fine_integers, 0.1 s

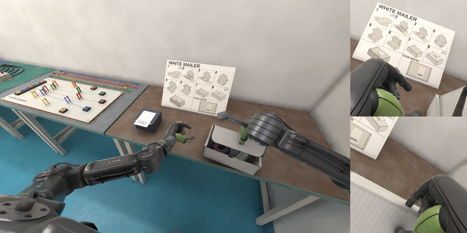R 508 -123 1010, 15 -3 -99, 96 -25 15, 22, tips 16 21 124, 16 73 125, 6 44 71, -10 40 63, -21 39 57. L 492 84 980, 56 -69 -45, -83 -50 -26, 22, tips 15 -22 124, 15 -73 125, 7 -44 75, -10 -40 66, -22 -39 59. Base. Head 18 42. Camera 102 26 1427, 71 23 -67, 31 -95 0
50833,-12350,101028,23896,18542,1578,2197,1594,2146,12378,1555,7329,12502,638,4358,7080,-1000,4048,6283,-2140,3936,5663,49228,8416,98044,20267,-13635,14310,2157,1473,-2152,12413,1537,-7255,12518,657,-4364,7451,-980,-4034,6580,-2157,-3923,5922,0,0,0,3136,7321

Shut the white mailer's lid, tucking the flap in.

50525,-12263,99982,22785,17697,2971,468,1580,2674,12317,1536,6720,12429,637,4357,6952,-1006,4106,6206,-2109,3928,5693,49417,9452,98385,20249,-16136,13934,2178,1486,-2133,12415,1534,-7261,12515,654,-4371,7450,-981,-4032,6572,-2138,-3933,5921,1,-3,0,3134,7321
